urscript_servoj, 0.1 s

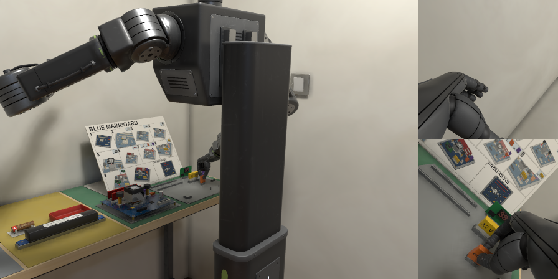R joints -4 55 -36 87 6 -21 58, 415 -384 842, 8 0 -100, 100 -1 8, 0, tips 13 33 104, 14 48 105, 6 37 58, -8 34 52, -17 33 47. L joints 53 45 -63 89 17 28 134, 583 72 1306, -12 -98 17, -96 7 -27, 81, tips 13 10 103, 18 -89 104, 3 -89 105, -11 -90 102, -24 -88 86. Torso joints 923. Base. Camera -622 763 1330, 64 -74 -21, -75 -66 2
servoj([-0.0706, 0.9660, -0.6294, 1.5117, 0.1027, -0.3599, 1.0064]) # right
rq_move(255) # right
set_thumb([0.013, 0.033, 0.104]) # right
set_index([0.014, 0.048, 0.105]) # right
set_middle([0.006, 0.037, 0.058]) # right
set_ring([-0.008, 0.034, 0.052]) # right
set_little([-0.017, 0.033, 0.047]) # right
servoj([0.9318, 0.7851, -1.0928, 1.5619, 0.3009, 0.4839, 2.3403]) # left
rq_move(0) # left
set_thumb([0.013, 0.010, 0.103]) # left
set_index([0.018, -0.089, 0.104]) # left
set_middle([0.003, -0.089, 0.105]) # left
set_ring([-0.011, -0.090, 0.102]) # left
set_little([-0.024, -0.088, 0.086]) # left
set_torso([0.923])
set_base([0.000, 0.000, 0.0000])

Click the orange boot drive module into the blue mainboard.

rq_move(254) # right
set_thumb([0.014, 0.043, 0.100]) # right
set_index([0.015, 0.038, 0.101]) # right
set_middle([0.006, 0.037, 0.054]) # right
set_ring([-0.008, 0.034, 0.049]) # right
set_little([-0.017, 0.033, 0.044]) # right
set_base([0.000, 0.000, -0.0001])
